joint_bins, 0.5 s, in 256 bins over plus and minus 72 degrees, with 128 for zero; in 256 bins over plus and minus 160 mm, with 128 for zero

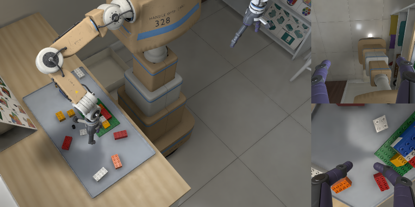R joints 33 86 -70 105 -54 -12 -25, 210 -517 86, 0 1 -100, -63 77 1, 41, tips 0 -29 146, 0 28 146. L joints 139 8 -113 82 -84 49 -113, 384 142 485, 0 0 -100, 0 -100 0, 126, tips 0 75 146, 0 -74 147. Torso joints 574. Base. Camera 878 -799 1458, -39 38 -84, 62 78 6

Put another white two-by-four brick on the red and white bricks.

167 97 116 57 106 144 10 82 128 128 128 128 128 128 128 128 128 129 128 127 129 255 128 128 128 128 128 128 129 128 128 128
